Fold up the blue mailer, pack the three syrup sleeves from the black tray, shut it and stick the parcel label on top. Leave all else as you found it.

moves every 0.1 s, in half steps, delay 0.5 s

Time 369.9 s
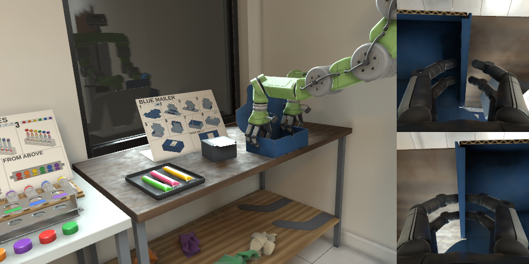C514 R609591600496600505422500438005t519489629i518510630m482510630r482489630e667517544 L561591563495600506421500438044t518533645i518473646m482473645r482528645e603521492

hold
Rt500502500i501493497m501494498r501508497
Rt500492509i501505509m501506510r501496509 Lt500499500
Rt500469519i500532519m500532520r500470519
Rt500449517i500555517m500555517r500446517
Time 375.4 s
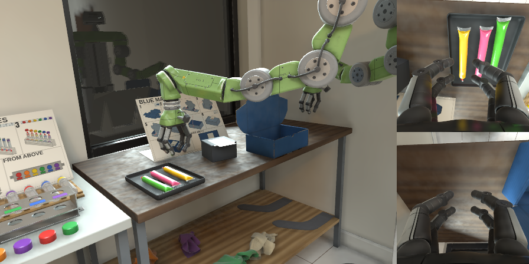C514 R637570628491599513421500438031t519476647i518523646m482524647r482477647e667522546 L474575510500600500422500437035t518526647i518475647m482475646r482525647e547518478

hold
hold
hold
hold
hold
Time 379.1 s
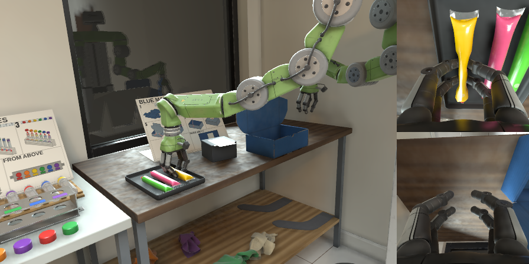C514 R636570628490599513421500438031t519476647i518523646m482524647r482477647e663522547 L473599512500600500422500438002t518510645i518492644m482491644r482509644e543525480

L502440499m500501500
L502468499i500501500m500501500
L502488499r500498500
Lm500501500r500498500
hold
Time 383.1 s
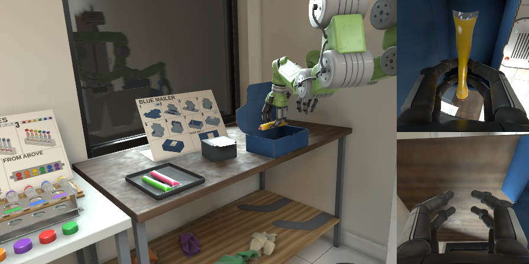C514 R636570628490599513421500438031t519476647i518523646m482524647r482477647e663522547 L580574575484597519560525424009t518512647i518487647m482487647r482512647e593523486

L486544512512500509500
L492528507
L496510500
hold
hold
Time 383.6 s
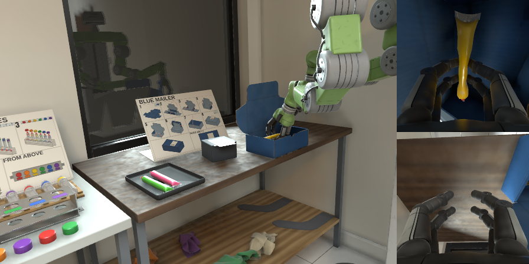C514 R636570628490599513421500438031t519476647i518523646m482524647r482477647e663522547 L583591584469586540553551432009t518512647i518488646m482487647r482512647e596533482

hold
hold
hold
L498498497
hold
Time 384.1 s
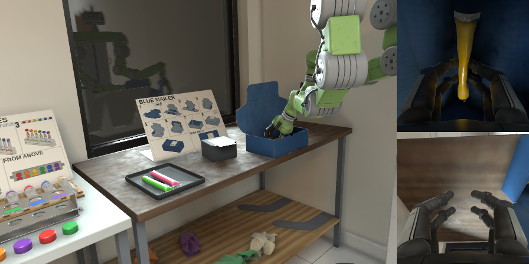C514 R636570628490599513421500438031t519476647i518523646m482524647r482477647e663522547 L581598586465583544551556435009t518512647i518488646m482487647r482512647e596535482

hold
L499498498
hold
Lt500500499i500501500m500501500r500499500e500516496
L502500495t500505499i500495500m500495500r500505500
L503496494t500511500i500489500m500489500r500511500
L503492494t500512500i500488500m500488500r500512500
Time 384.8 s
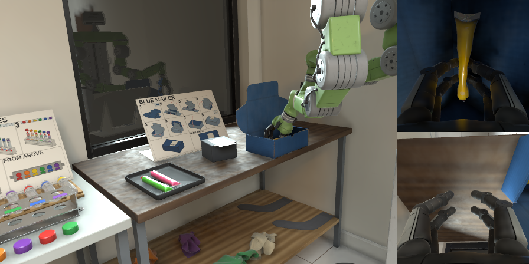C514 R636570628490599513421500438031t519476647i518523646m482524647r482477647e663522547 L581598586465583544551556435009t518512647i518488646m482487647r482512647e596535482

L508478486t500511500i500491500m500491499r500511499
L519458473t500509500r500506500
L521428468491500492500t500503500m500498500r500502500e500488484
L511408466475500480500t500499500e494470515
L486402464463498471500
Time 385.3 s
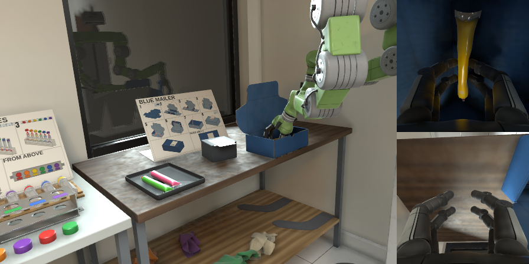C514 R636570628490599513421500438031t519476647i518523646m482524647r482477647e663522547 L581597585465583544551556435021t518518646i518481647m482481647r482519647e596537481

L457414456455496466500
L431434443455496466500
L412452435459494468500
L403470426469490474500
L401482423478484482500
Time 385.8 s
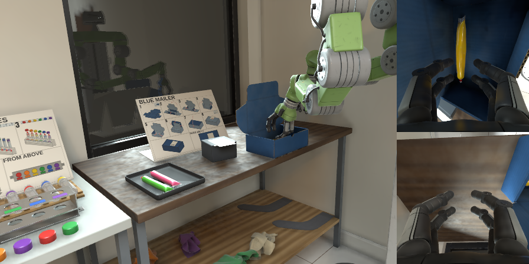C514 R636570628490599513421500438031t519476647i518523646m482524647r482477647e663521547 L585582578473590535555544429036t518527646i518474647m482474647r482526647e596534479

L403490417487478489500
L404492419493474495500
L404494419495474498500
L405496421495480498500e477502479
L402500424495498498500
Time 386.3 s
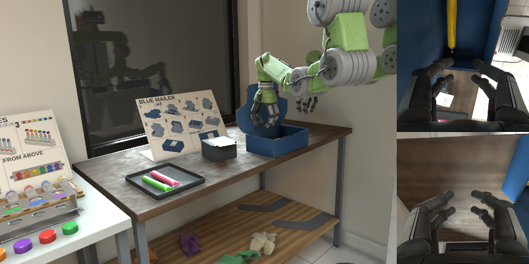C514 R636570629490599512421500438031t519476647i518523646m482524647r482477647e663521547 L566569562498600503566504425035t518526646i518474647m482474647r482526647e587520486

L401504430497526499500
L401506434499548503500
L402506436501558502500
L401508439501562502500
L401508439501564502500
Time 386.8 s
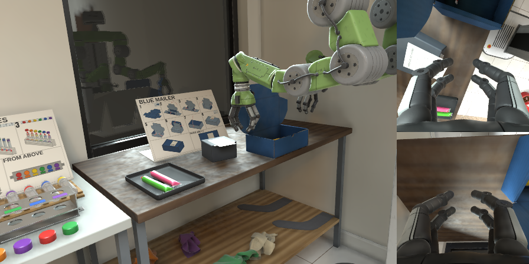C514 R636570628490599513421500438031t519476647i518523646m482524647r482477647e663521547 L541568541503600498579496439035t518526646i518474647m482474647r482526647e581518479

L401508439501564502500
L401508439501564502500
L401506439501564502500
L404506440501564502500
L404506440504564502500
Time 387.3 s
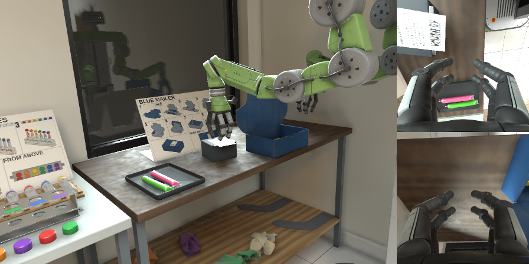C514 R636570628490599513421500438031t519476647i518523646m482524647r482477647e663521547 L515570525502600497544496410035t518526646i518474647m482474647r482526647e572522477

L402508441504562502500
L401508439501562502500
L402506441501564502500
L406506443502562503500
L411504445502558503500
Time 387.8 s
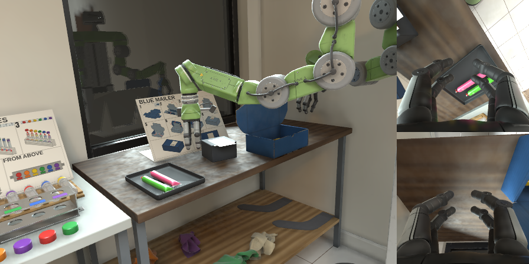C514 R636570628490599513421500438031t519476647i518523646m482524647r482477647e663521547 L490572509501600498489498401035t518526646i518474647m482474647r482526647e558525477

L430504457502546503500
L458500475501528502500
L484498488499512503500
L496496498
hold
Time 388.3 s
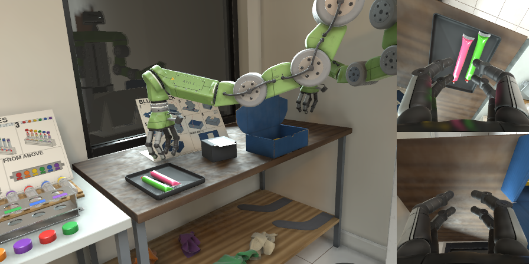C514 R636570628490599513421500438031t519476647i518523646m482524647r482477647e663521547 L464575494501600500438501422035t518526646i518474647m482474647r482526647e540522474

hold
hold
hold
hold
L505498502
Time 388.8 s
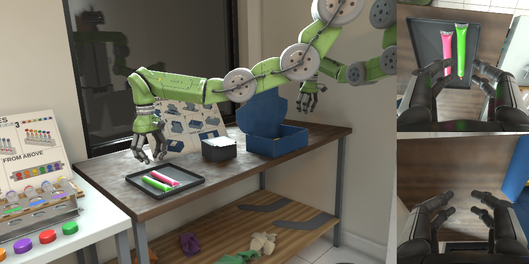C514 R636570628490599513421500438031t519476647i518523646m482524647r482477647e663521547 L456575489500600500425500434035t518526646i518474647m482474647r482526647e531517472

hold
hold
L503496501
hold
L503502501t500498500i500503500m500503500r500497500
L503530501i500503499m500504499r500496499
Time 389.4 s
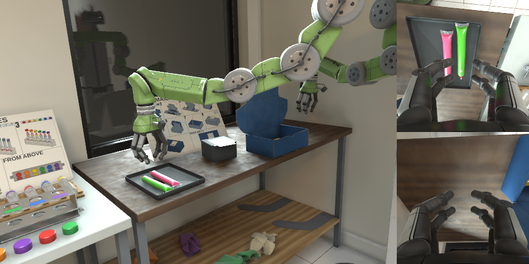C514 R636570628490599513421500438031t519476647i518523646m482524647r482477647e663521547 L456575489500600500425500434035t518526646i518474647m482474647r482526647e532518472

L502556503t500495499i500509498m500509498r500491498
L501570506t501500500i500501500m500501500r500499500
L501570506t500497499i500505499m500505499r500496499
L502566503501502502500t500500501i500498501m500498501r500502501
L503560501t500498500i500503500m500503500r500497500
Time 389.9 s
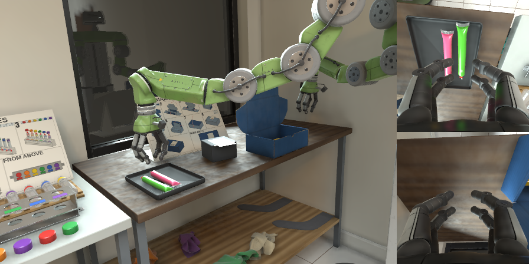C514 R636570628490599513421500438031t519476647i518523646m482524647r482477647e663521547 L456576490500600500425500434033t518525646i518475647m482475647r482525647e532518472

L502542499t500495499i500508498m500508498r500492498
L503526498t500500501i500498500m500498500r500501500
L503512498t500501501i500496501r500504501
Lt500503501i500493502m500494502r500507502
Lm500496501
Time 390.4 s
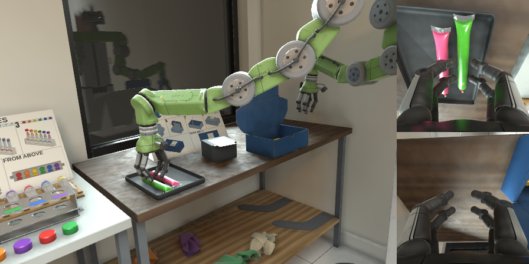C514 R636570628490599513421500438031t519476647i518523646m482524647r482477647e663521547 L456594491500600500425500434026t518522646i518480646m482480646r482520646e531520473

Li500497501m500497501r500501500
L502500499
Lt500497500i500502500m500502500r500497500
L501500502t500495500i500505500m500505500r500495500
L500500504t500495500
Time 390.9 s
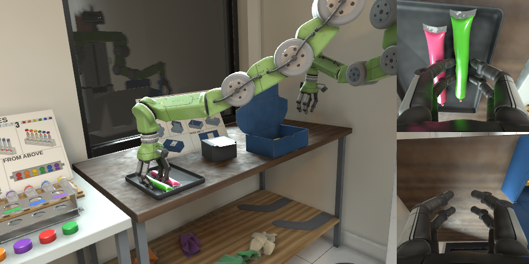C514 R636570628490599513421500438031t519476647i518523646m482524647r482477647e663521547 L456599491500600501425500434027t518521647i518479646m482478646r482522647e530520473

L498500505t500495500i500505500m500505500r500495500
L496498509t500496500i500505500m500505500r500495500
L493496511t500496498i500505498m500506498r500494498
L492494514t500492497i500511496m500511496r500489496
L494492513t500490496i500514494m500515494r500486494
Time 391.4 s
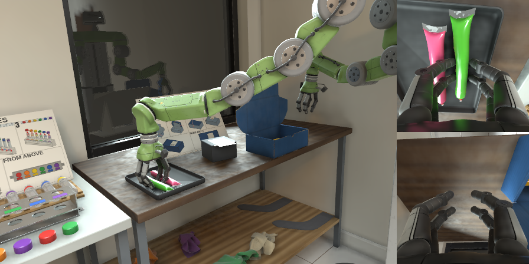C514 R636570628490599513421500438031t519476647i518523646m482524647r482477647e663521547 L456599491500600501425500434022t518519647i518480647m482480647r482519647e530520473

L493488511
L497482506
L498470504i500507498m500507498r500493498
L503454501t500497499i500505499m500504499r500495499e509506500
L503438501i500503499m500503499r500497499e509508500
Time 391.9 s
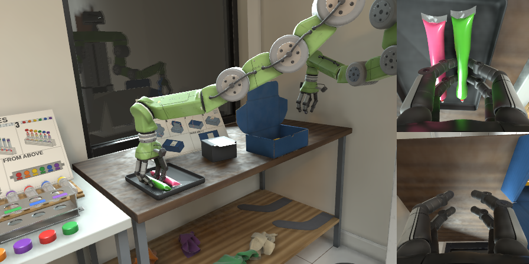C514 R636570628490599513421500438031t519476647i518523646m482524647r482477647e663521547 L454599494500600500425500434010t518512645i518487645m482487645r482512645e527517475

L504428500t500499500i500502500m500502500r500498500e506504499
L503424498i500501500m500501500r500499500
L502442499t500500501i500500501m500500501r500500501
L503468498m500499500
L503486501i500501500r500499500
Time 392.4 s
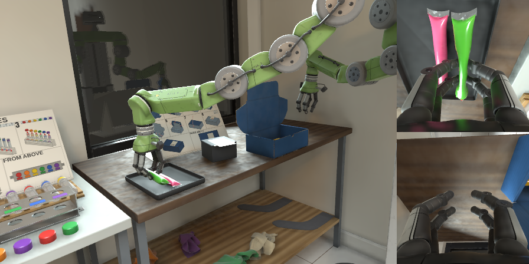C514 R636570628490599513421500438031t519476647i518523646m482524647r482477647e663521547 L452591495499600501425500434002t518509645i518491644m482491644r482509644e526515475

Lr500499500
L502496499t500499500i500501500
Lm500502500
Lr500499500
hold
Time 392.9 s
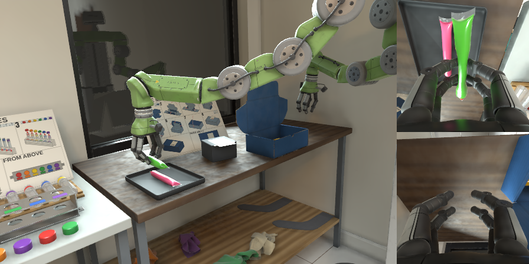C514 R636570628490599513421500438031t519476647i518523646m482524647r482477647e663521547 L453578495499600501425500434008t518511646i518488646m482487646r482511646e528515475

hold
L544492521500474500500
L586488543498448501500
L610486553497438499500
L608482553497436499500
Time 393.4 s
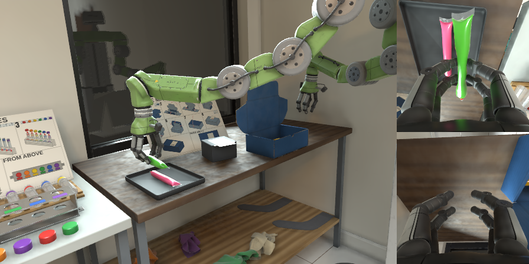C514 R636570628490599513421500438031t519476647i518523646m482524647r482477647e663521547 L453578495500600501425500434009t518512647i518487647m482486647r482512647e528515475

L607486552499436498500
L607488552499436498500
L605488551499436498500
L605486551499436498500
L606486553498436497500
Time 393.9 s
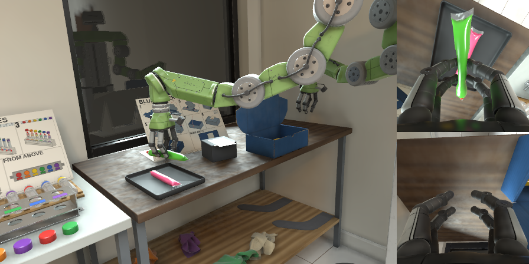C514 R636570628490599513421500438031t519476647i518523646m482524647r482477647e663521547 L469576503499600499451499413009t518512647i518487647m482486647r482512647e539523477

L606486553498436497500
L606488553499436498500
L607488552499436498500
L606486550499436498500e544486500
L605486551499436498500
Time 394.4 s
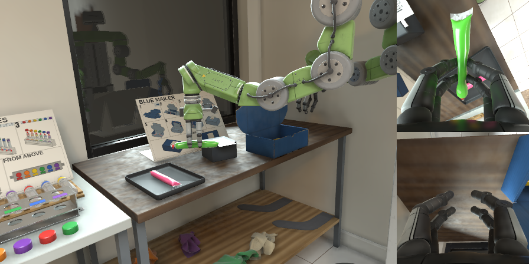C514 R636570628490599513421500438031t519476647i518523646m482524647r482477647e663521547 L496572517499600498506498400009t518512647i518487647m482486647r482512647e559526478

L606488553499440498500
L606492557501448497500
L603498564502474499500
L600504572503500501500
L598508576504518500500
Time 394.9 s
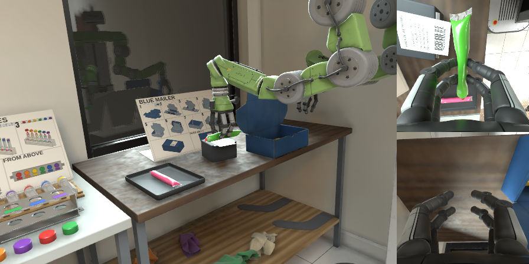C514 R636570628490599513421500438031t519476647i518523646m482524647r482477647e663521547 L523569531501600496559497419009t518512647i518487647m482486647r482512647e573523478

L596510577504526500500
Re498498501 L596510577505528502500e520512539
L595514575505526502500
L590518569508518502500
L581522562509510504500
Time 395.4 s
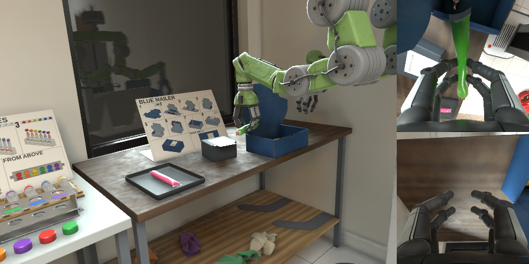C514 R636570628490599513421500438031t519476647i518523646m482524647r482477647e663521547 L549568548501600497577497436009t518512647i518487647m482486647r482512647e582519481

L575530556510504506500
L571534552510500506500
L553550541513500506500
L532566528517500509500
L511574512515500510500
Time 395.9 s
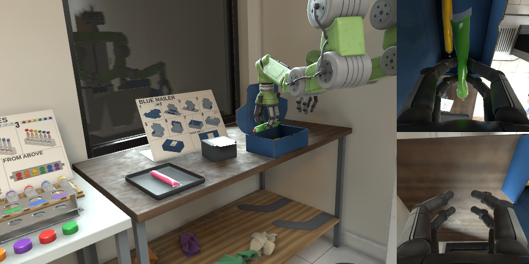C514 R636570628490599513421500438031t519476647i518523646m482524647r482477647e663521547 L573573567498600501562502422009t518512647i518487647m482486647r482512647e587520490

L500568504513500506500
L494560501510500506500
L494550501509500504500
L496528500
hold
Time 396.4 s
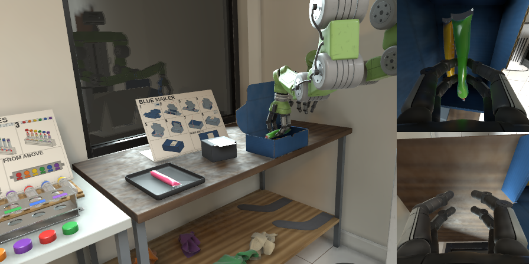C514 R636570629490599513421500438031t519476647i518523646m482524647r482477647e663521547 L587586579491599510561514422009t518512647i518487647m482486647r482512647e593525495

L499500498501500502500
hold
hold
hold
hold
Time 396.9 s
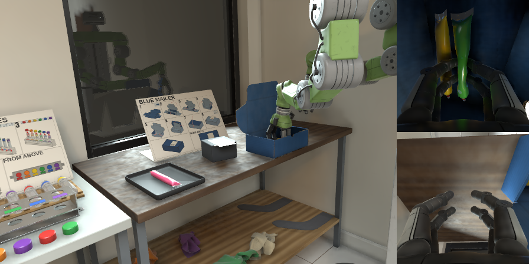C514 R636570628490599513421500438031t519476647i518523646m482524647r482477647e663521547 L586598580487598517561521423009t518512647i518487647m482486647r482512647e594531493

L498498497
hold
hold
L500498496
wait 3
L499500498t500500499i500501499m500501499r500500499
Lt500505500i500496500m500496500r500505500
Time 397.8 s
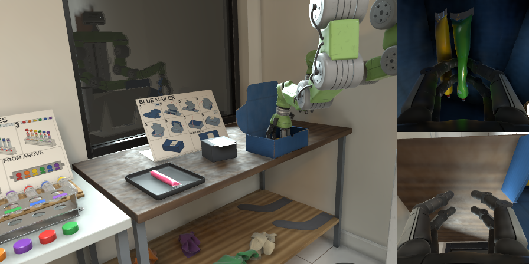C514 R636570628490599513421500438031t519476647i518523646m482524647r482477647e663521547 L585598580487598517560521423009t518512647i518487647m482486647r482512647e594531492

Lt500511500i500490500m500490500r500511500
Lt500512500i500489500m500489500r500512500
Lt500511500
Lt500509500r500506500
Lt500507500r500504500
hold
L501498497t500505501r500503500
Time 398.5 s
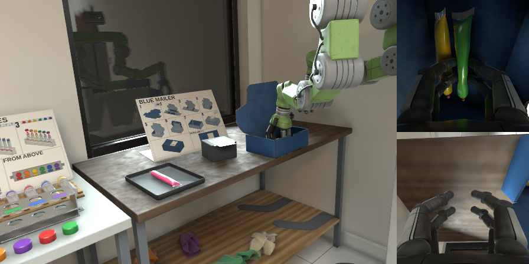C514 R636570628490599513421500438031t519476647i518523646m482524647r482477647e663521547 L585598580487598517560521423021t518518646i518481647m482481647r482519647e594531492

L501496497i500503499m500502499r500501500
L503476494t500497500i500508498m500508498r500493499
Re499506503 L508448491t500492498i500513496m500513496r500487497
L505418488495500496500t500489498i500513496m500513496r500486496
L493398483488500491500t500500501i500493501m500494501r500505501
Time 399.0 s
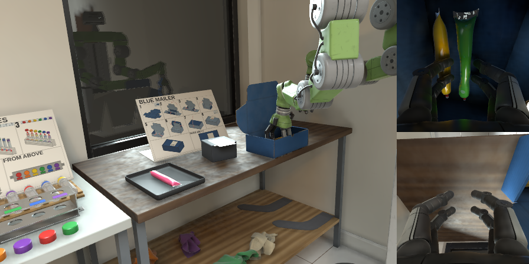C514 R636570628490599513421500438031t519476647i518523646m482524647r482477647e663521547 L585598580487598517561521423036t518527646i518475647m482474647r482525646e594531492

L468398472484500488500m500489503
L440418456483498487500i500488503r500510503e473466501
L419444438484494488500e468480488
L408462428485492490500
L406476423488488491500
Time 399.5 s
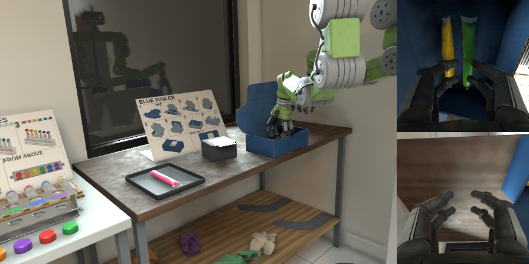C514 R636570628490599513421500438031t519476647i518523646m482524647r482477647e663522547 L586586578488598515561519423017t518520645i518487643m482487643r482515643e594529491

L405486421492480493500
L404492419494476497500
L403496417494474497500
L404498419495478498500
L403498422495488498500
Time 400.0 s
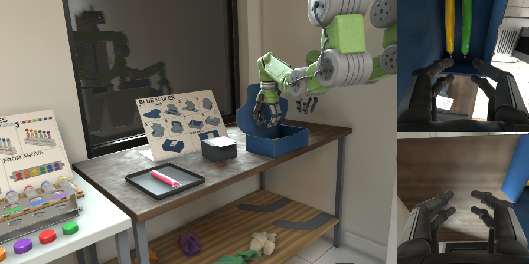C514 R636570628490599513421500438031t519476647i518523646m482524647r482477647e663521547 L569569564498600502565503424035t518525647i518475647m482475647r482525647e588521489

Re498498501 L402500429496508500500e473510488
Re499506503 L404504440498534501500e483510498
L407508449501554502500
L409506453501562502500
L412506454501564502500
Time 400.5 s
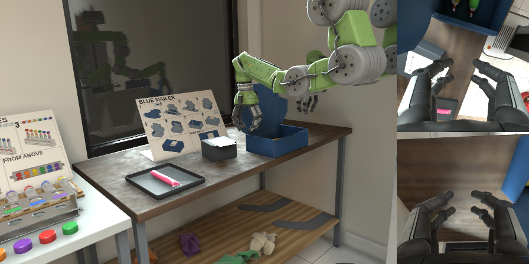C514 R636570628490599513421500438031t519476647i518523646m482524647r482477647e663521547 L544568544503600498578497438035t518525647i518475647m482475647r482525647e582519480

L412508454501564502500
L413508455501562502500
L413506455501562502500
L413508455503562501500
L413508455503564501500
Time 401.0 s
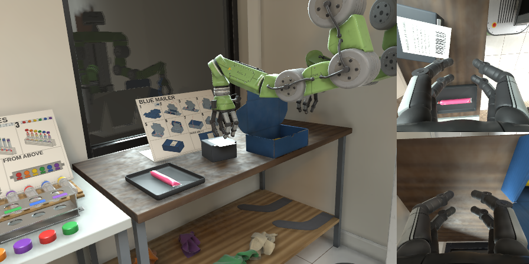C514 R636570628490599513421500438031t519476647i518523646m482524647r482477647e663522547 L520569530502600497550496413035t518525647i518475647m482475647r482525647e574521478

L413508455501564502500
L414506454501562502500
L413506455501562502500
L413506455501562502500
L416506458503562501500
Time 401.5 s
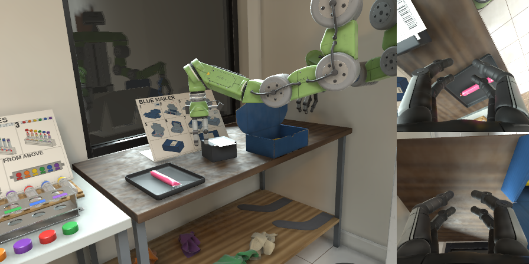C514 R636570628490599513421500438031t519476647i518523646m482524647r482477647e663522547 L497572518501600498495498400035t518525647i518475647m482475647r482525647e562524479

L422506459504558502500
L438504468502546503500
L464502481501526502500
L487500494499512503500
L499498498
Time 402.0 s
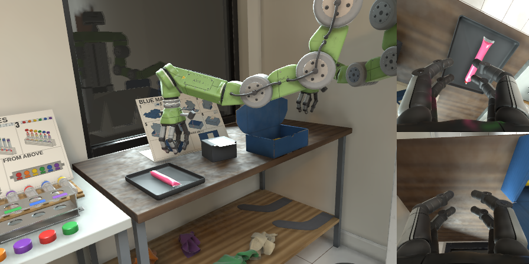C514 R636570628490599513421500438031t519476647i518523646m482524647r482477647e663522547 L474574506501600499443500418035t518525647i518475647m482475647r482525647e545523478

hold
hold
hold
hold
hold
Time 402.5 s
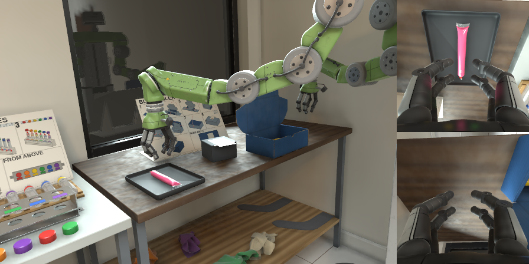C514 R636570628490599513421500438031t519476647i518523646m482524647r482477647e663522547 L462575501500600500422500438035t518525647i518475647m482475647r482525647e535520477

L504498502
hold
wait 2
L504528502
L504560507500502500500
L503574510
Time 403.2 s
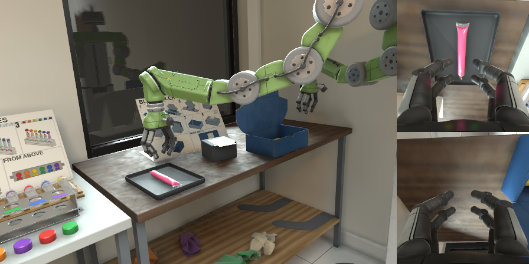C514 R636570628490599513421500438031t519476647i518523646m482524647r482477647e663522547 L462575501500600500422500438035t518525647i518475647m482475647r482525647e536520477

L502568508
L504566502
L502560499
L502546499
L502528499
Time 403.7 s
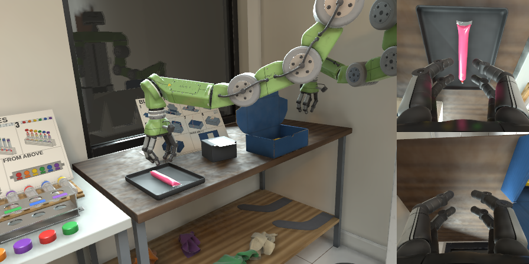C514 R636570628490599513421500438031t519476647i518523646m482524647r482477647e663522547 L462583502500600500421500438035t518525647i518475647m482475647r482525647e536522477

L502512499
hold
hold
hold
hold
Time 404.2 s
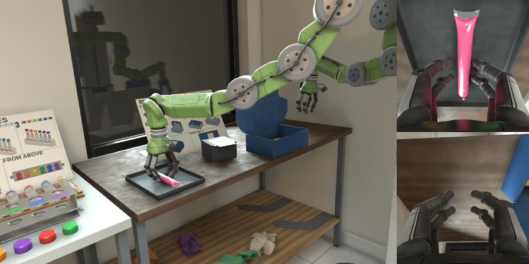C514 R636570628490599513421500438031t519476647i518523646m482524647r482477647e663522547 L462598503500600500421500438035t518525647i518475647m482475647r482525647e535524478

Lt500497500i500502500m500502500r500497500
Lt500491500i500508500m500508500r500492500
Lt500494500i500506500m500506500r500494500
Lt500496498i500507498m500507498r500493498
Lt500492497i500512496m500512496r500488496
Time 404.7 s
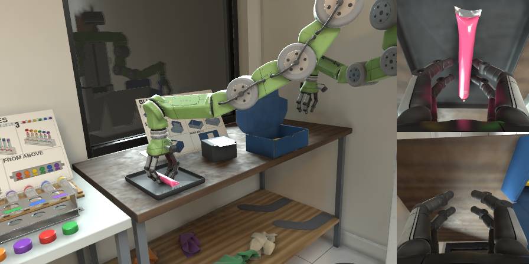C514 R636570628490599513421500438031t519476647i518523646m482524647r482477647e663522547 L462599503500600500421500438035t518525647i518474646m482475646r482525647e535524478

Lt500490496i500514495m500514495r500486495
Li500511497m500511497
Lt500494499m500508498
Li500505499r500493498
L503496501t500496499i500505498m500506498
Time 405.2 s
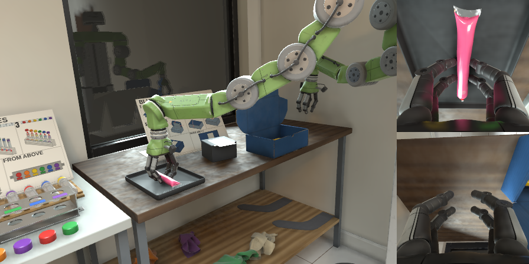C514 R636570628490599513421500438031t519476647i518523646m482524647r482477647e663522547 L462599503499600500421500438022t518519646i518481646m482481646r482519646e535524478

L503496501t500495498i500506498m500507498r500493498
L502496499
L502494499t500495499
L502484499i500506499m500506498r500494498
L502472499r500493498
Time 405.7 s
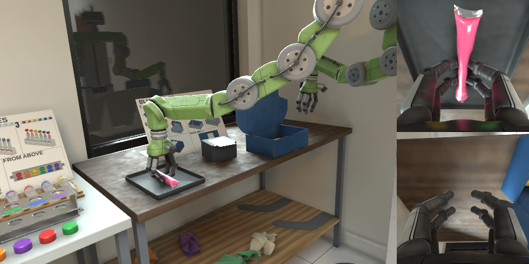C514 R636570628490599513421500438031t519476647i518523646m482524647r482477647e663522547 L462599503500600500421500438005t518511644i518490643m482490644r482510643e535524478

L502452499t500495499i500507498m500507498
L503438498t500496498i500506498m500506498r500494498
L503422498t500497499i500503499m500504499r500497499
L503420498t500499500i500501500m500502500r500498500
L502438499t500500501i500500501m500500501r500500501
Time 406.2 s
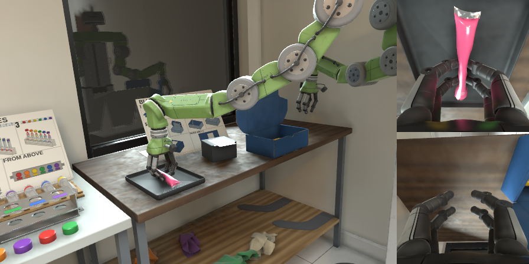C514 R636570628490599513421500438031t519476647i518523646m482524647r482477647e663522547 L462598503500600500421500438002t518510644i518491644m482491644r482509644e535524478

L502468499t500500501i500499501m500500501r500500501
L502488499
Lr500499500
hold
Li500501500m500501500
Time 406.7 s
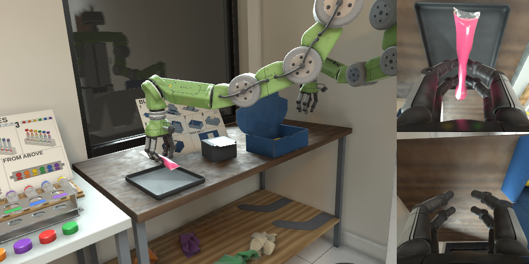C514 R636570628490599513421500438031t519476647i518523646m482524647r482477647e663522547 L462580503499600500421499438004t518510645i518490645m482490645r482509645e536522477

hold
hold
Lr500499500
hold
hold
